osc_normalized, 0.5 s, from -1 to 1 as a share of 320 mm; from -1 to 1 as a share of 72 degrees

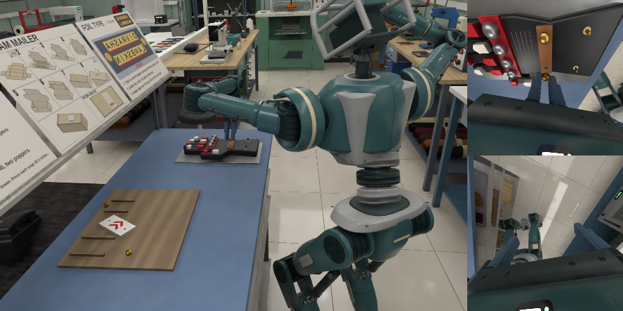R 312 -310 321, 0 0 -100, 0 -100 0, 110. L 459 232 79, -20 24 -95, -76 -65 0, 15. Base. Camera -787 800 646, 82 -38 -43, -44 -90 -5

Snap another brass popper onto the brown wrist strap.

[0.000, 0.000, 0.000, 0.000, 0.000, 0.000, -1.00, -0.004, 0.000, -0.028, 0.000, 0.000, 0.000, 0.87, 0.000, 0.000, 0.000]
